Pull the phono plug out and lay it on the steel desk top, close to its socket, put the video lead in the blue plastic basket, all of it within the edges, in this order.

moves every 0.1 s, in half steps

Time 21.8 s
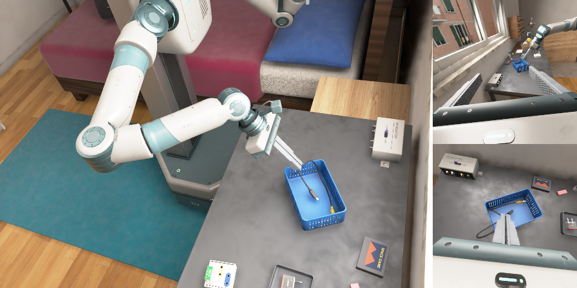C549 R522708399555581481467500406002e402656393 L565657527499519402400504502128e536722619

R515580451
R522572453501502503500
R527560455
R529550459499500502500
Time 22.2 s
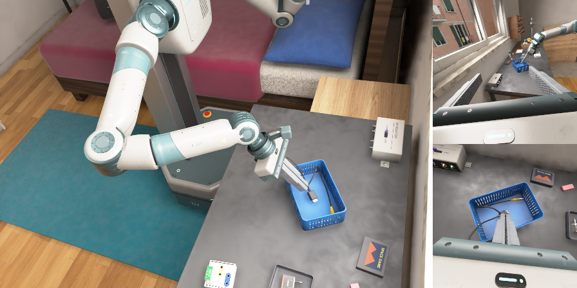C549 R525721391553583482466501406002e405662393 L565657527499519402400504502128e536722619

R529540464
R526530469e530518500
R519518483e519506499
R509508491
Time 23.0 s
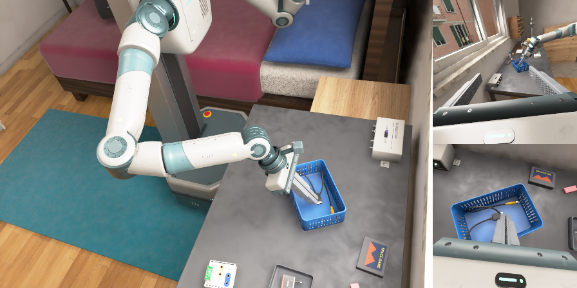C549 R530727385553583481467500406002e410666393 L565657527499519402400504502128e536722619

hold
hold
hold
R499498502
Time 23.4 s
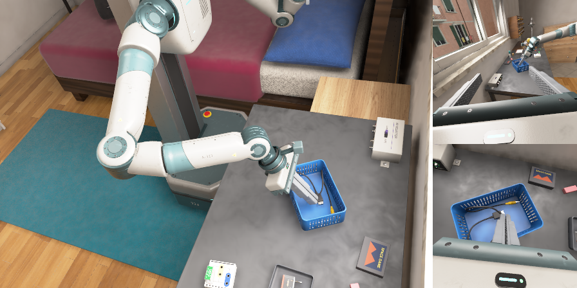C549 R530727385553583481467500406002e410666393 L565657527499519402400504502128e536722619

hold
hold
hold
hold
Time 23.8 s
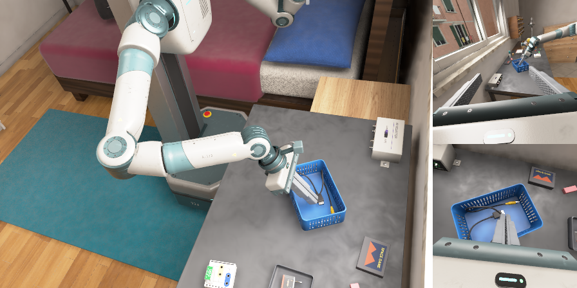C549 R530727385553583481467500406002e410666393 L565657527499519402400504502128e536722619

R499500502500500500513
hold
hold
hold
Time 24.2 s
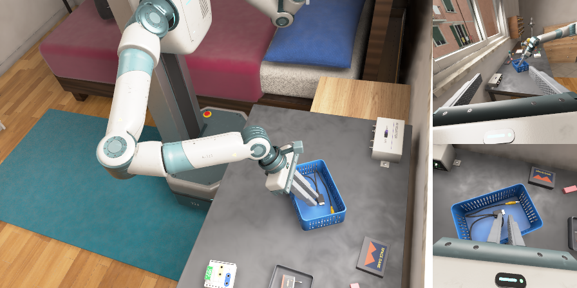C549 R530727385553583481467500406015e410666393 L565657527499519402400504502128e536722619

R499492502
R496476503
R494456503
R491438504
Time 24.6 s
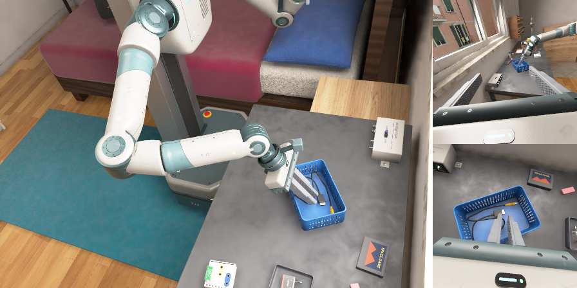C549 R530723385553583481466500406015e409664393 L565657527499519402400504502128e536722619

R490424506500500500507
R487414507
R486404508500500500529
R482392508
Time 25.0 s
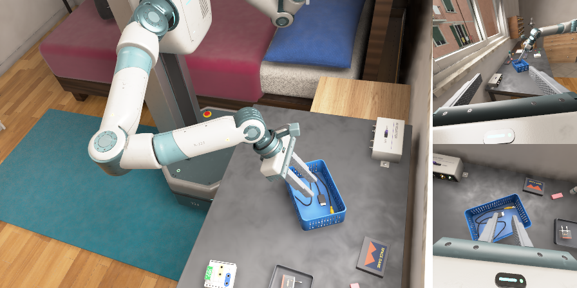C549 R528709385553583481466500406048e408659392 L565657527499519402400504502128e536722619

R479388509500500500523
R478390511
R482404508500500500509
R486428508
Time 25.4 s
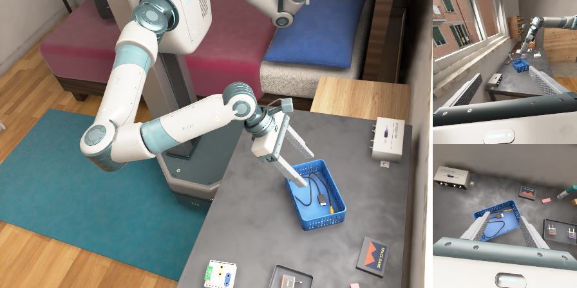C549 R525690387553583481466500406080e406654392 L565657527499519402400504502128e536722619

R493454505
R495478504
hold
hold
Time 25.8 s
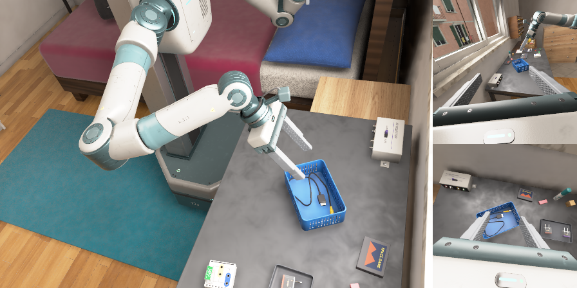C549 R524684387553583481466500406080e406652392 L565657527499519402400504502128e536722619

hold
hold
hold
hold
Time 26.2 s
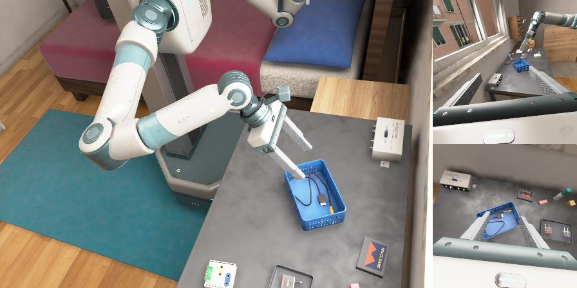C549 R524684387553583481466500406080e406652392 L565657527499519402400504502128e536722619

hold
hold
hold
hold
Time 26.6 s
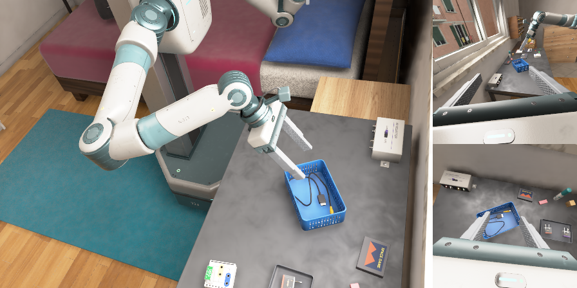C549 R524684387553583481466500406080e406652392 L565657527499519402400504502128e536722619

hold
hold
hold
hold
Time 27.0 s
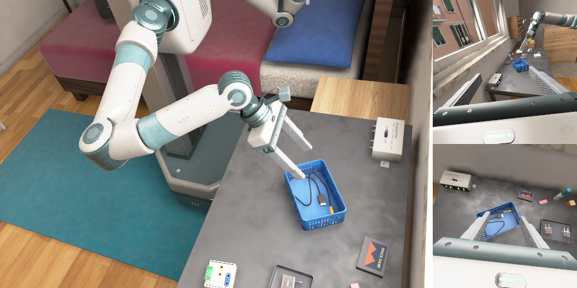C549 R524684387553583481466500406080e406652392 L565657527499519402400504502128e536722619

done
